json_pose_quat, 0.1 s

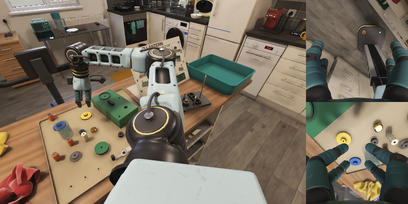R 428 -534 139, 17 9 -98, -39 92 2, 28, tips 18 -22 131, 19 22 131, -19 23 131, -19 -22 131. L 329 227 281, 0 0 -100, 0 -100 0, 112, tips 19 66 131, 19 -66 131, -19 -66 131, -19 66 131. Base. Head -83 41. Camera 63 -85 566, 9 -75 -66, -99 -12 0
{"right": {"position": [0.428, -0.534, 0.139], "rotation": [0.092, -0.195, 0.976, 0.028], "gripper": 0.028, "thumb": [0.018, -0.022, 0.131], "index": [0.019, 0.022, 0.131], "middle": [-0.019, 0.023, 0.131], "ring": [-0.019, -0.022, 0.131]}, "left": {"position": [0.329, 0.227, 0.281], "rotation": [0.001, -1.000, 0.000, 0.000], "gripper": 0.112, "thumb": [0.019, 0.066, 0.131], "index": [0.019, -0.066, 0.131], "middle": [-0.019, -0.066, 0.131], "ring": [-0.019, 0.066, 0.131]}, "base": [0.000, 0.000, 0.000], "head": [-1.449, 0.718]}

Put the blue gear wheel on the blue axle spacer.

{"right": {"position": [0.511, -0.508, 0.122], "rotation": [0.103, -0.053, 0.993, 0.010], "middle": [-0.019, 0.022, 0.131]}, "left": {"rotation": [0.000, -1.000, 0.000, 0.000]}}
